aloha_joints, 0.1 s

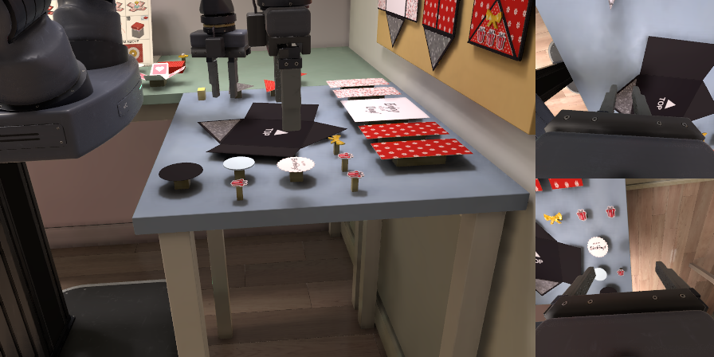R joints 16 26 2 100 -26 52 1, 449 -344 141, 0 0 -100, 0 -100 0, 110. L joints -53 49 -31 119 11 28 93, 354 39 65, 0 0 -100, 96 -28 0, 27. Torso joints 534. Camera 399 -920 313, 3 90 -43, 100 -6 -4
[-0.924, 0.850, -0.537, 2.069, 0.192, 0.483, 1.621, 0.25, 0.286, 0.450, 0.028, 1.737, -0.448, 0.912, 0.009, 1.00, 0.534]

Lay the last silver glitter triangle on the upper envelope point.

[-0.841, 0.770, -0.599, 2.114, 0.168, 0.485, 1.568, 0.55, 0.286, 0.451, 0.028, 1.736, -0.448, 0.912, 0.009, 1.00, 0.534]
